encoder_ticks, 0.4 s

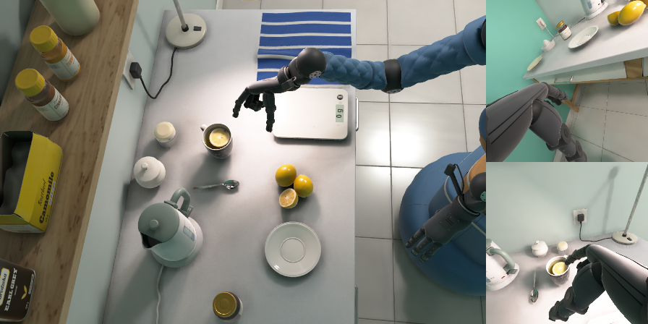R joints 32 31 24 100 14 -85 66, 588 -568 173, 60 26 -75, 29 -95 -9, 57, tips 17 -4 124, 28 96 125, 6 44 74, -13 40 66. L joints 37 -1 -65 106 -8 -104 62, 426 -66 17, 0 0 -100, -100 0 0, 96, tips 17 13 122, 29 -106 123, 6 -107 125, -18 -107 121. Torso joints 289. Camera 893 -36 1287, -17 -37 -91, -77 63 -12
2417,2397,2321,3182,2212,1083,2797,57,17,-4,124,28,96,125,6,44,74,-13,40,66,2472,2031,1311,3260,1956,861,2759,96,17,13,122,29,-106,123,6,-107,125,-18,-107,121,289

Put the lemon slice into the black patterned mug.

2390,2389,2333,3241,2219,1045,2806,58,17,-3,123,28,97,125,6,44,74,-13,40,66,2472,2031,1311,3259,1956,861,2759,96,17,13,122,29,-106,123,6,-107,125,-18,-107,121,289
